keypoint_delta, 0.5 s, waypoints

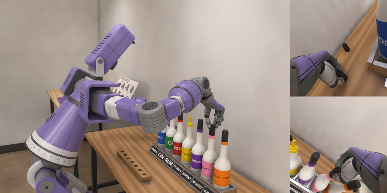R 313 388 1161, 0 100 0, 89 0 46, 20, tips 15 30 124, 24 65 125, 6 64 126, -10 41 64. L 181 664 1701, 0 100 0, -100 0 8, 18, tips 15 -29 124, 24 -62 125, 6 -62 126, -10 -43 56. Base. Camera 703, 0 22 98, 100 -2 0

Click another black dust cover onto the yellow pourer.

R500502500497500498505500502t500499500i500502500m500502500r500500499 L499484500516500498486500500t502480494i498508497m500510496r500500500 B500500500
